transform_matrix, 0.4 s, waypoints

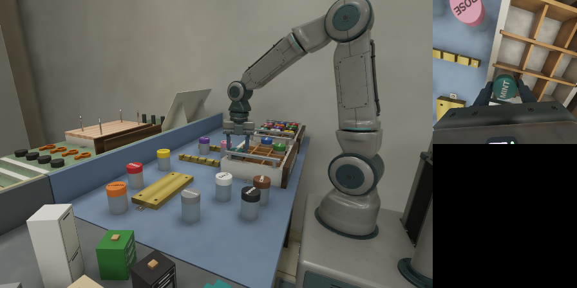R 430 -89 82, 0 0 -100, -95 -32 0, 54. Base. Camera 181 673 363, 38 -87 -30, -91 -41 2
matrix: 0.323 -0.946 0.005 0.430 -0.946 -0.323 -0.003 -0.089 0.004 -0.004 -1.000 0.082; gripper: 0.054
base: 0.000 0.000 0.000

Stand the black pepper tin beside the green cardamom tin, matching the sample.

matrix: 0.323 -0.946 0.006 0.427 -0.946 -0.323 -0.003 -0.083 0.004 -0.005 -1.000 0.123
